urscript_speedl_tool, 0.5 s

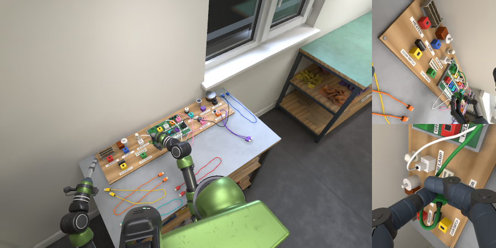R -189 1050 687, -49 75 44, 59 66 -47, 0, tips 0 -5 143, 12 -1 143, -12 19 148. L -432 968 443, -8 62 78, 13 -77 63, 126, tips 0 76 145, 12 -74 147, -12 -74 146. Base. Camera 1995, -1 79 61, 100 2 0

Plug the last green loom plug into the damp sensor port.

speedl(in_tool([-0.062, -0.016, 0.074, -0.41, -0.48, 0.04]), a=5) # right
rq_move(255) # right
set_thumb([0.000, 0.000, 0.000]) # right
set_index([0.000, 0.000, 0.000]) # right
set_middle([0.000, 0.000, 0.000]) # right
speedl(in_tool([0.000, 0.000, 0.000, 0.00, 0.00, 0.00]), a=5) # left
rq_move(0) # left
set_thumb([0.000, 0.000, 0.000]) # left
set_index([0.000, 0.000, 0.000]) # left
set_middle([0.000, 0.000, 0.000]) # left
set_base([0.000, 0.000, 0.000])
